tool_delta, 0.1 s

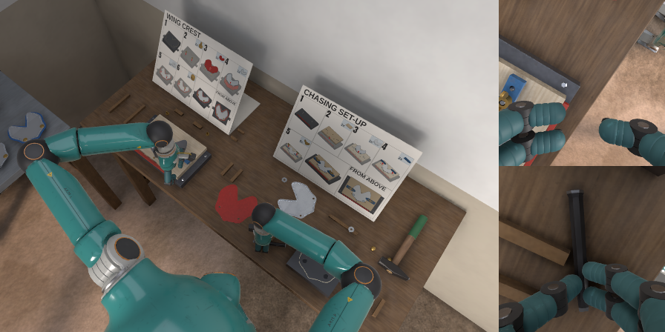R 21 1246 380, 0 100 0, -16 0 -99, 0, tips 0 -8 145, 12 9 146, -12 8 145. L -260 1126 575, 0 100 1, -17 1 -99, 24, tips 0 21 129, 12 -20 131, -12 -20 131. Base. Camera 1266, -2 88 47, 100 2 0

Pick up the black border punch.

R490508501500500493500t500503499i500498499m500498500 L500500500500500500501t500500500i500500500m500500500 B500500500
